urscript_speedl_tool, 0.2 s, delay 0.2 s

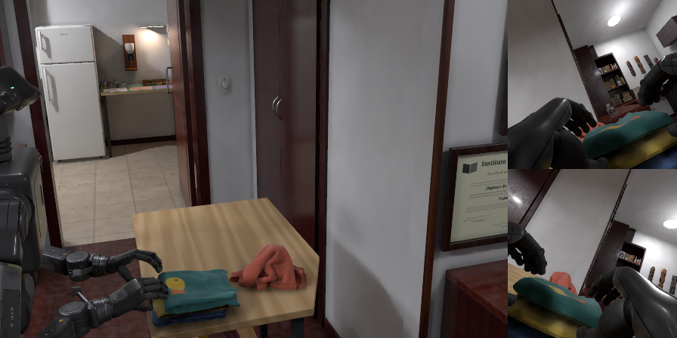R -287 753 1272, 61 57 55, 59 -79 16, 47, tips 15 16 124, 21 77 125, 4 78 125, -13 78 122, -28 80 110. L -320 754 1388, 80 57 -18, -59 79 -16, 47, tips 15 -16 124, 21 -78 125, 4 -77 125, -12 -78 122, -27 -80 109. Base. Camera 834, -1 30 96, 100 3 0

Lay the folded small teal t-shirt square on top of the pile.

speedl(in_tool([-0.014, 0.022, 0.028, 0.00, 0.00, 0.00]), a=5) # right
rq_move(132) # right
set_thumb([0.000, 0.000, 0.000]) # right
set_index([0.000, 0.000, 0.000]) # right
set_middle([0.000, 0.000, 0.000]) # right
set_ring([0.000, 0.000, 0.000]) # right
set_little([0.000, 0.000, 0.000]) # right
speedl(in_tool([-0.009, -0.021, 0.026, 0.00, 0.00, 0.00]), a=5) # left
rq_move(130) # left
set_thumb([0.000, 0.000, 0.000]) # left
set_index([0.000, 0.000, 0.000]) # left
set_middle([0.000, 0.000, 0.000]) # left
set_ring([0.000, 0.000, 0.000]) # left
set_little([0.000, 0.000, 0.000]) # left
set_base([0.000, 0.000, 0.00])
